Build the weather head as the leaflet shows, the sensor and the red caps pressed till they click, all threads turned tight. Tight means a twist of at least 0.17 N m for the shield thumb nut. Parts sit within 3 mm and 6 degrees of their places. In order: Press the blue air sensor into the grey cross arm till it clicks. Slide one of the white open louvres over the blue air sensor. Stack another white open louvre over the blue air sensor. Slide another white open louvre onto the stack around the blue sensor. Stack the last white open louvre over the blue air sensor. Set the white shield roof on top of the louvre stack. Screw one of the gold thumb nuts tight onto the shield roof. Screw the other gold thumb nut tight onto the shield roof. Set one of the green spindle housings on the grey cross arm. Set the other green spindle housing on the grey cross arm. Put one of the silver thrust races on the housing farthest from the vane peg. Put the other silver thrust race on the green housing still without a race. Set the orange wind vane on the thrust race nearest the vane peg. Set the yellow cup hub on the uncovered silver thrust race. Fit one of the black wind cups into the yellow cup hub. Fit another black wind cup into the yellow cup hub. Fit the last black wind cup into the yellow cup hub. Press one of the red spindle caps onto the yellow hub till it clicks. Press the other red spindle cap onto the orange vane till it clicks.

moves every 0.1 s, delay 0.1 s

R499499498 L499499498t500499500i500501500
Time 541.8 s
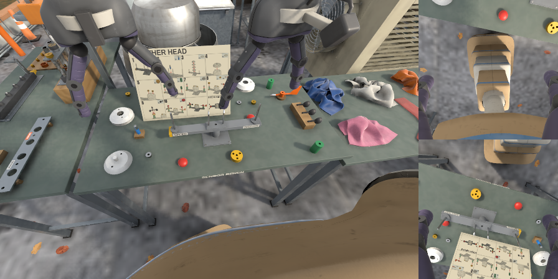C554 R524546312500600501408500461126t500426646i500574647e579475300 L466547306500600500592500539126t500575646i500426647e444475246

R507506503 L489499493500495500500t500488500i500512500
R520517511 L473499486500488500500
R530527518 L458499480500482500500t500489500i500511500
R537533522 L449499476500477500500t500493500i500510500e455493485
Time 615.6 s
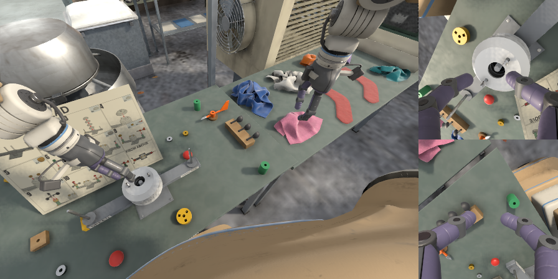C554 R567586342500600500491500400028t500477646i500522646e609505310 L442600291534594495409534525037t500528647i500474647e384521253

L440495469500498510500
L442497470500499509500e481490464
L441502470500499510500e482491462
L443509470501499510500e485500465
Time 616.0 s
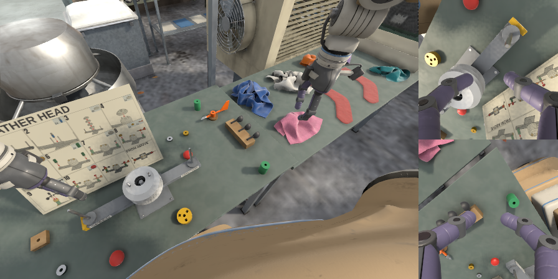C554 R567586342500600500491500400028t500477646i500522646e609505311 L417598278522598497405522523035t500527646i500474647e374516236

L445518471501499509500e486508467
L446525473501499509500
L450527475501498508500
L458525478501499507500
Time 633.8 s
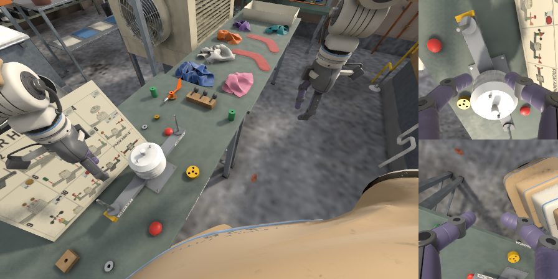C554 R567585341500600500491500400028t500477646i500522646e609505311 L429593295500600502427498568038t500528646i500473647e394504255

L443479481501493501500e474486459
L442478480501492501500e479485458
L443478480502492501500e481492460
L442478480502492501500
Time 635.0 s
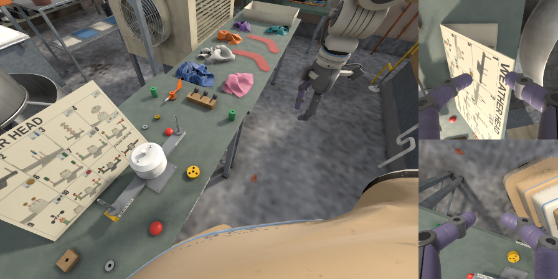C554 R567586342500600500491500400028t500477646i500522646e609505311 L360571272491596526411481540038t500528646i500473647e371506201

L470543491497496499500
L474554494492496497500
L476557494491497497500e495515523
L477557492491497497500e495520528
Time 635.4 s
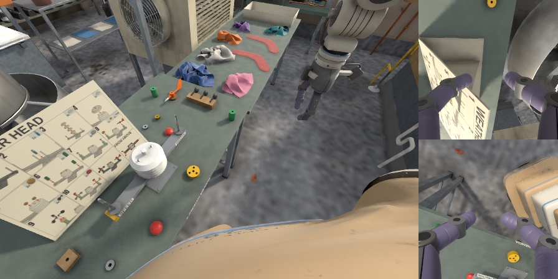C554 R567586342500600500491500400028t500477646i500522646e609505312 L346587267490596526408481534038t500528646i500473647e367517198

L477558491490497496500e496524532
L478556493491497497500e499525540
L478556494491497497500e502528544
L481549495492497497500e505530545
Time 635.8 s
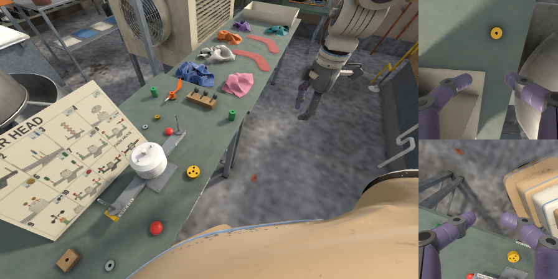C554 R567585342500600500491500400028t500477646i500522646e609505311 L336612263496599511406492532038t500528646i500473647e365526211

L486541496494498498500e510530541
L490529497496499499500
L493520498497499500500
L497510499
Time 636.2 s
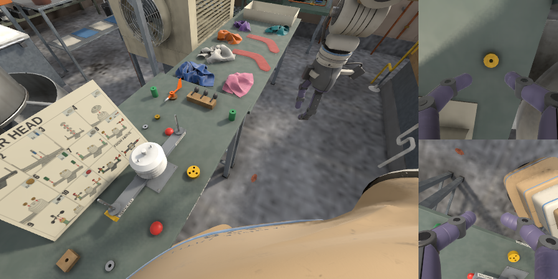C554 R567585342500600500491500400028t500477646i500522646e610505311 L329631261500600502404500529038t500528646i500473647e368538228

hold
L502499499500500500500
hold
hold
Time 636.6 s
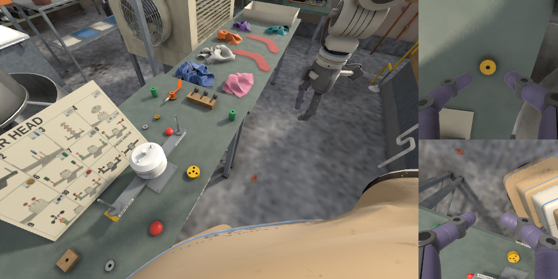C554 R567586342500600500491500400028t500477646i500522646e609505311 L328634261500600500404500529038t500528646i500473647e370541231

hold
hold
hold
L503497499
hold
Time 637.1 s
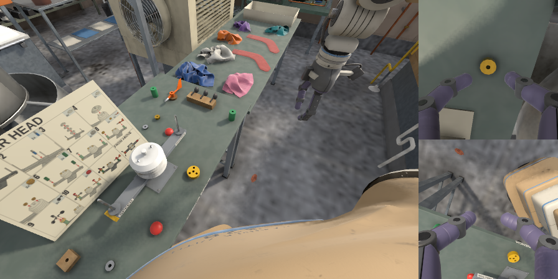C554 R567586342500600500491500400028t500477646i500522646e609505311 L328634261500600500404500529038t500528646i500473647e370541232

hold
hold
L502509498
L501518498
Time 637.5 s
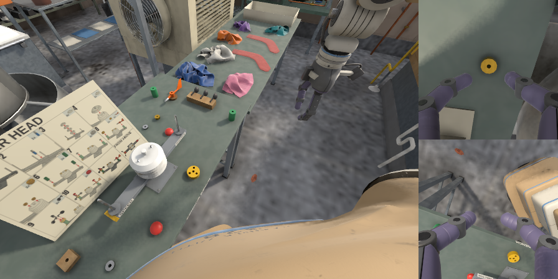C554 R567586342500600500491500400028t500477646i500522646e609505311 L328634261500600500404500529038t500528646i500473647e370541231

L501519499
L501515500
L501511499
L501507499
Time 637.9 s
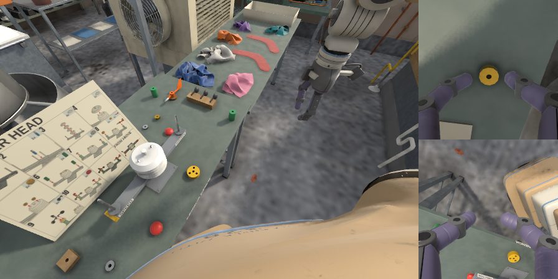C554 R567586342500600500491500400028t500477646i500522646e609505311 L328642261500600500404500529038t500528646i500473647e372547234

L502503499
hold
hold
Lt500496500i500505500
hold
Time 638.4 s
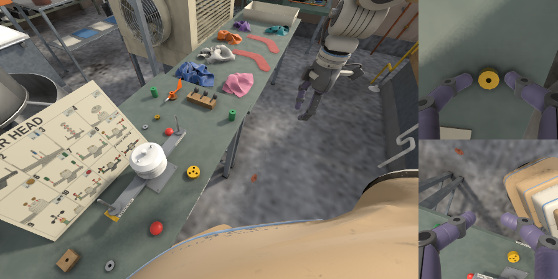C554 R567586342500600500491500400028t500477646i500522646e609505311 L328644261500600500404500529038t500528646i500473647e373550235

Lt500496500i500505500
Lt500496500i500505500
Lt500496500i500505500
Lt500496500i500505500
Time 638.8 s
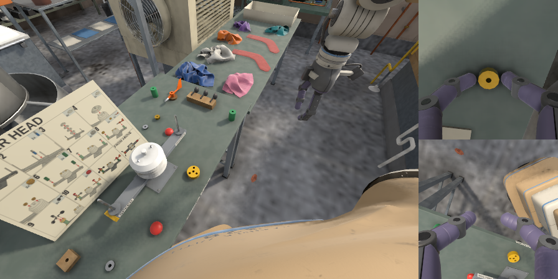C554 R567586342500600500491500400028t500477646i500522646e609505311 L328644261500600500404500529028t500523646i500478647e373550235

Lt500496500i500505500
Lt500498499i500505498
Lt500490496i500517493
Lt500482492i500527487
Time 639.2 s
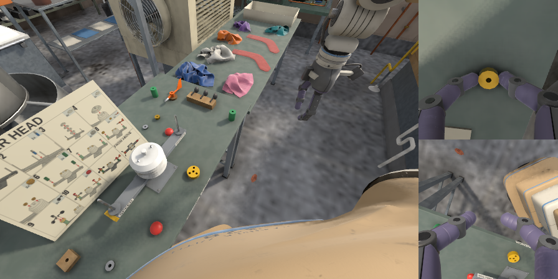C554 R567586342500600500491500400028t500477646i500522646e609505311 L328644261500600500404500529022t500520646i500482647e373549235

L502497498t500479491i500529485
L502488498t500479491
L504476499501499501500i500528486
L509461501504499501500
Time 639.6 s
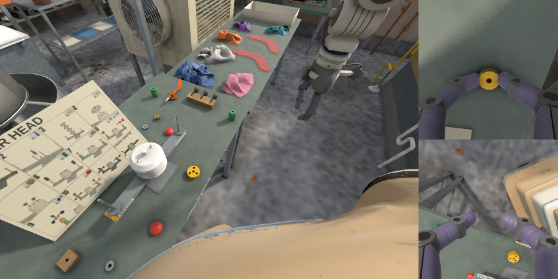C554 R567586342500600500491500400028t500477646i500522646e609505311 L328642261500600500404500529018t500518645i500484646e372548234

L514448503507499502500
L518440504509498503500
L520438505509498503500
L521438505510498503500
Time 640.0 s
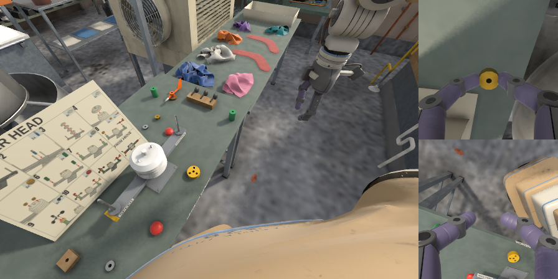C554 R567586342500600500491500400028t500477646i500522646e610505311 L333623263496599509404494527017t500518645i500484646e365533216

L521438506510497503500
L520440506510497503500e502483476
L520439506510498503500e504478481
L522438506509498502500e504479486
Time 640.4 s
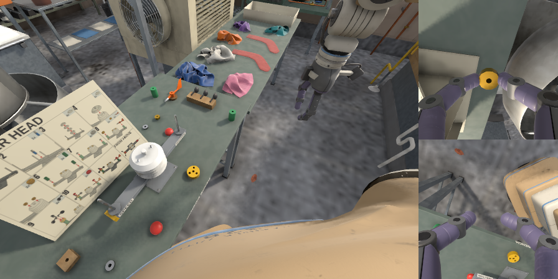C554 R567586342500600500491500400028t500477646i500522646e609505311 L340597266489597524404484521017t500518645i500484646e365526200

L525441507507497501500e506473494
L533456512500496498500e508463513
L541472516492495494500e512455533
L546487520486495492500e518452547
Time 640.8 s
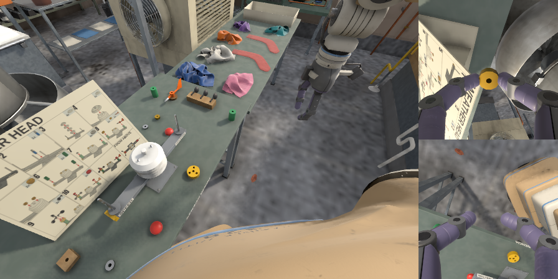C554 R567585342500600500491500400028t500477646i500522646e609505312 L351574271485594532403480516017t500518645i500484646e368515198

L547498520484495491500e525456554
L546505519484494491500e526470556
L546509519485494492500e526482556
L551515520490494495500e523491549
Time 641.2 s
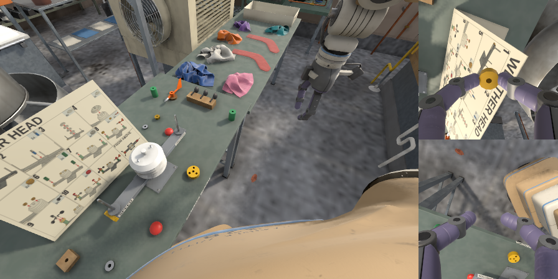C554 R567586342500600500491500400028t500477646i500522646e609505311 L370572279495599510401494511017t500518645i500484646e376498218

L554520520495493497500e518500539
L556522520498493498500e515506535
L555522520500493499500e516509536
L555522521501493499500e519511536
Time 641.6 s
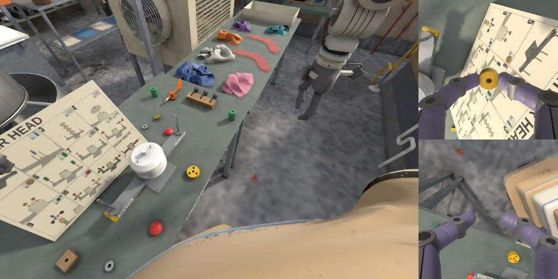C554 R567586342500600500491500400028t500477646i500522646e609505311 L392580288499600499400499501017t500518645i500484646e384496236

L555522521501493499500e522513537
L555522521501493499500e527514538
L555522520501493499500e532515538
L555522520501493499500e535518536
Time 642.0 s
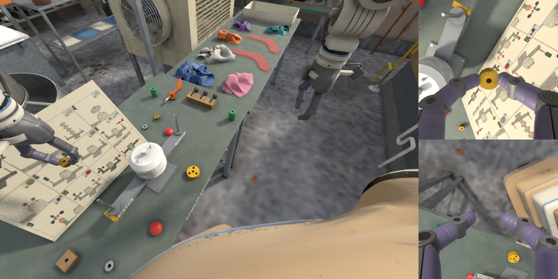C554 R567586342500600500491500400028t500477646i500522646e609505311 L416590298499600500400499490017t500518645i500484646e394501252

L554522520501493499500e539519534
L547520517501494499500
L538516513501496499500
L526512509501497499500
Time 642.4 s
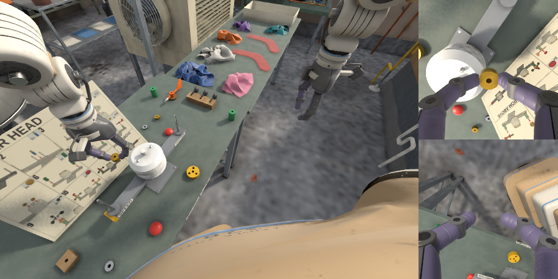C554 R567586342500600500491500400028t500477646i500522646e609505310 L438600308499600500402499481017t500518645i500484646e409508266

L517510506
L508505502500499500500
hold
hold
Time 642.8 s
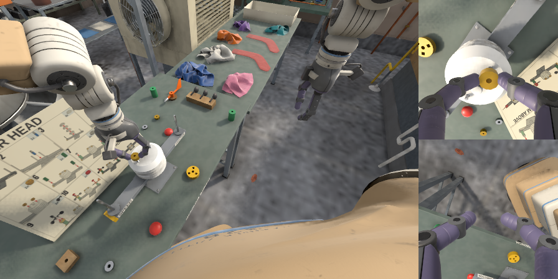C554 R567586341500600500491500400028t500477646i500522646e609505310 L446604311500600500403500477017t500518645i500484646e416513271

L499499498501500499500
hold
hold
hold
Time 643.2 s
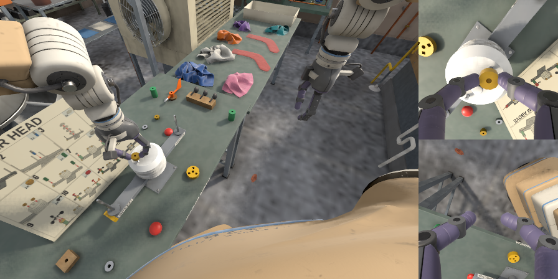C554 R567586342500600500491500400028t500477646i500522646e609505311 L446605311500600500403500477017t500518645i500484646e415513271

hold
L498499498
L497499498
hold
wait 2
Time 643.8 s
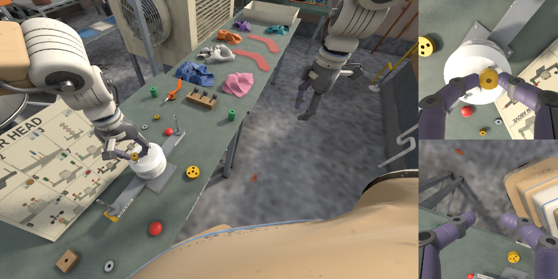C554 R567586342500600500491500400028t500477646i500522646e609505311 L446605311500600500403500477017t500518645i500484646e415513270

L499502497
L499505497
L500506498
L500505498
L499504498
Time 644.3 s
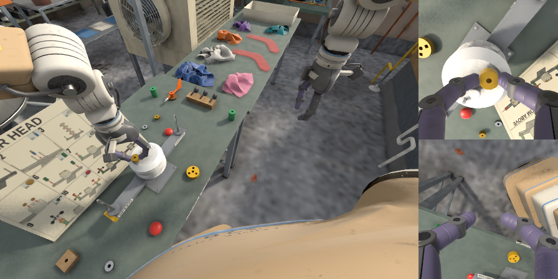C554 R567586342500600500491500400028t500477646i500522646e609505311 L446607311500600500403500477017t500518645i500484646e415514271

L499502498500503500500
L500500499500520500500
L499500498500539500500
L499499498500548500500
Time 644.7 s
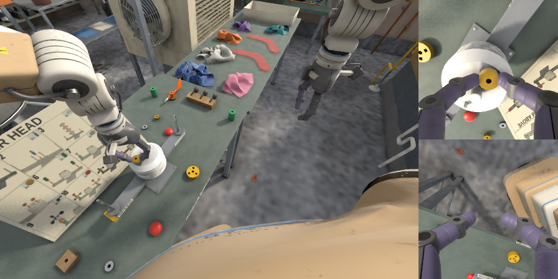C554 R567586342500600500491500400028t500477646i500522646e609505310 L446608311500600500401500489017t500518645i500484646e415514271

L499499498500549500500
L500500499501550500500
L500499498501550500500
L500499498500550500500
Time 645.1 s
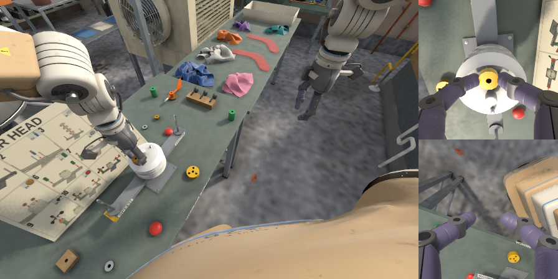C554 R567586342500600500491500400028t500477646i500522646e609505311 L446608311500600500419500558017t500518645i500484646e417511271

L499500499500547500500
L499499499500530500500
L500499498501511500500
hold
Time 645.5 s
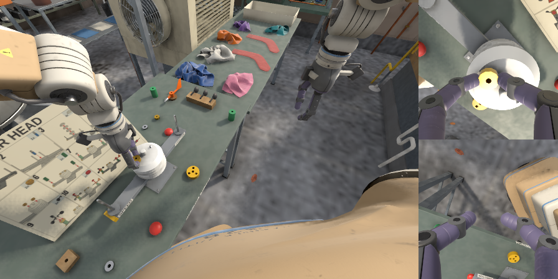C554 R567586342500600500491500400028t500477646i500522646e609505311 L445608311500600500467500595017t500518645i500484646e420508270

hold
Lt500485494i500522491
L500498499t500495498i500508497
L500497499t500501500i500499500
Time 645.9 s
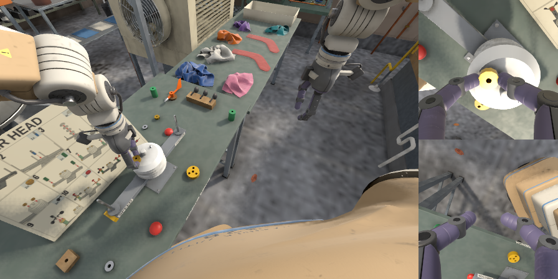C554 R567586342500600500491500400028t500477646i500522646e609505311 L446608311500600500469500595017t500518645i500484646e419508270

L500496499t500503500i500497500
L499492498t500504500i500496500
L499488498
L499489498i500497500
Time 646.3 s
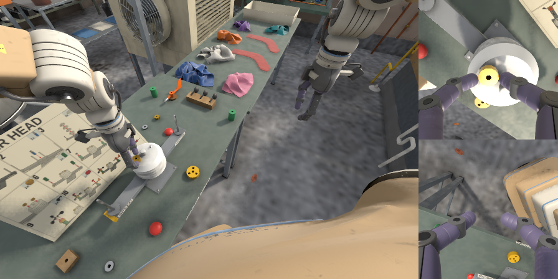C554 R567586342500600500491500400028t500477646i500522646e609505310 L446606311500600500469500595025t500522645i500480646e419507269

L499492498t500502500i500497500
Lt500502501
Li500498501
hold
